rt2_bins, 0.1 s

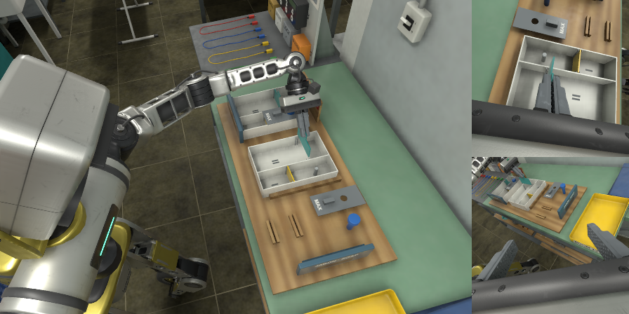R 344 -196 1138, 38 76 -53, 86 -50 -9, 110. L 506 439 938, 22 -61 -76, -94 -34 0, 2. Base. Camera 410 -185 1677, -12 57 -81, 99 10 -7

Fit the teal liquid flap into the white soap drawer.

0 128 128 128 128 128 128 0 128 128 125 128 128 129 255 128 128 128
